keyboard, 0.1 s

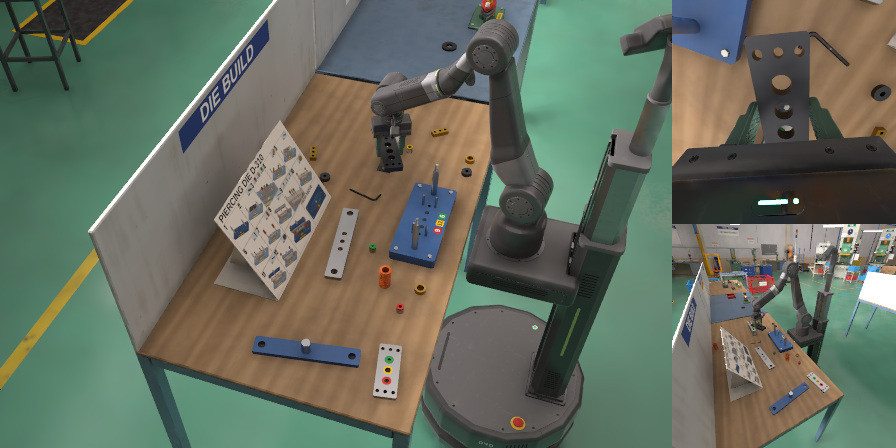R 139 1360 1617, -1 100 1, -99 -1 -12, 56. Base. Camera 1493, -1 72 70, 100 2 0

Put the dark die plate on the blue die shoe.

> d9 r6 s21 e3 x10
